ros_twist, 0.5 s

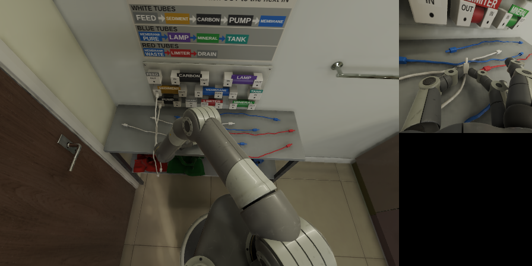R 544 419 811, 88 -24 -42, -16 -96 22, 8, tips 0 -17 175, 30 95 176, 0 15 178, -30 96 176. Base. Head 22 60. Camera 2 183 1779, 47 19 -86, 37 -93 0

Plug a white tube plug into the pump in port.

twist: {linear: {x: -0.014, y: -0.010, z: 0.222}, angular: {x: 0.15, y: 0.21, z: -0.11}}
gripper: {position: 0.000}
thumb: {thumb_x: 0.000, thumb_y: 0.021, thumb_z: -0.012}
index: {index_x: 0.000, index_y: -0.003, index_z: 0.002}
middle: {middle_x: 0.000, middle_y: -0.028, middle_z: -0.018}
ring: {ring_x: 0.000, ring_y: -0.003, ring_z: 0.000}
cmd_vel: {linear: {x: 0.000, y: 0.000}, angular: {z: 0.000}}
head: {pan: 0.00, tilt: 0.00}
